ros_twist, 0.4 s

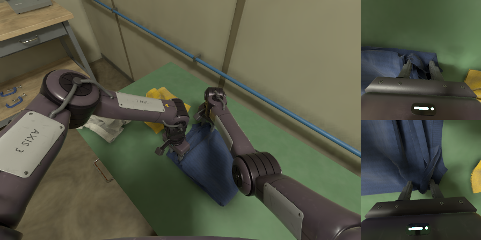R 636 -134 833, -1 0 -100, 70 71 0, 44. L 489 18 834, -1 0 -100, 71 71 -1, 44. Base. Head 0 52. Camera 133 0 1535, 61 0 -79, 0 -100 0

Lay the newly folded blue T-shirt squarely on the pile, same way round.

right_twist: {linear: {x: -0.004, y: -0.005, z: 0.002}, angular: {x: 0.01, y: 0.00, z: 0.00}}
right_gripper: {position: 0.044}
left_twist: {linear: {x: -0.003, y: -0.004, z: 0.002}, angular: {x: 0.01, y: 0.00, z: 0.00}}
left_gripper: {position: 0.044}
cmd_vel: {linear: {x: 0.028, y: 0.028}, angular: {z: -0.001}}
head: {pan: 0.00, tilt: 0.00}
